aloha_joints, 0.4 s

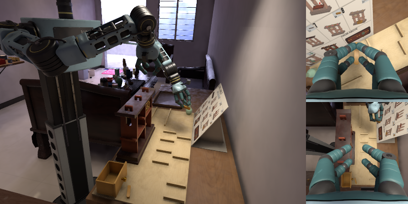R joints 79 3 -57 67 96 -94 37, 474 105 458, -26 53 -81, 90 43 -1, 22, tips 19 -19 131, 19 19 131, -19 19 131, -19 -19 131. L joints 54 85 -83 108 -129 37 -51, 488 424 202, 53 3 -85, -4 -100 -7, 0, tips 19 5 131, 19 -8 131, -19 -13 132, -19 11 132. Torso joints 914. Base. Camera 945 -483 628, -56 73 -39, 78 62 3
[0.938, 1.483, -1.456, 1.882, -2.249, 0.650, -0.882, 0.00, 0.019, 0.005, 0.131, 0.019, -0.008, 0.131, -0.019, -0.013, 0.132, -0.019, 0.011, 0.132, 1.380, 0.058, -0.996, 1.161, 1.681, -1.642, 0.648, 0.20, 0.019, -0.019, 0.131, 0.019, 0.019, 0.131, -0.019, 0.019, 0.131, -0.019, -0.019, 0.131, 0.914, 0.000, 0.000, 0.000]

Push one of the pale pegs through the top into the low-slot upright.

[1.052, 1.535, -1.352, 2.155, -2.069, 0.966, -1.230, 0.00, 0.019, 0.002, 0.130, 0.019, -0.004, 0.129, -0.019, -0.007, 0.129, -0.019, 0.005, 0.129, 1.380, 0.058, -0.996, 1.161, 1.680, -1.641, 0.648, 0.20, 0.019, -0.019, 0.131, 0.019, 0.019, 0.131, -0.019, 0.019, 0.131, -0.019, -0.019, 0.131, 0.914, 0.000, 0.000, 0.000]
